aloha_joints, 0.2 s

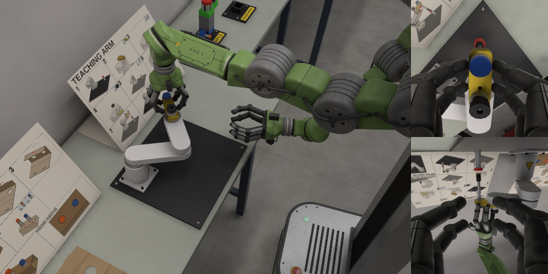R joints -43 -48 73 32 35 52 -143, 488 -4 105, 98 19 1, -19 98 0, 34, tips 19 -25 146, 18 25 146, -18 25 147, -18 -25 147. L joints -13 59 23 8 36 -110 83, 685 54 185, -1 0 -100, -82 -57 1, 29, tips 19 23 146, 18 -22 146, -18 -24 146, -18 25 147. Torso joints 824. Base. Camera 321 846 1155, 18 -58 -80, -95 -30 0
[-0.231, 1.031, 0.396, 0.143, 0.622, -1.912, 1.449, 0.23, 0.019, 0.023, 0.146, 0.018, -0.022, 0.146, -0.018, -0.024, 0.146, -0.018, 0.025, 0.147, -0.744, -0.834, 1.277, 0.554, 0.604, 0.912, -2.488, 0.27, 0.019, -0.025, 0.146, 0.018, 0.025, 0.146, -0.018, 0.025, 0.147, -0.018, -0.025, 0.147, 0.824, 0.000, 0.000, 0.000]

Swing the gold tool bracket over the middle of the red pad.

[-0.231, 1.028, 0.400, 0.142, 0.623, -1.914, 1.448, 0.38, 0.019, 0.034, 0.146, 0.018, -0.034, 0.146, -0.018, -0.034, 0.146, -0.018, 0.034, 0.147, -0.745, -0.834, 1.277, 0.554, 0.605, 0.913, -2.489, 0.27, 0.019, -0.025, 0.146, 0.018, 0.025, 0.146, -0.018, 0.024, 0.147, -0.018, -0.026, 0.147, 0.824, 0.000, 0.000, 0.000]
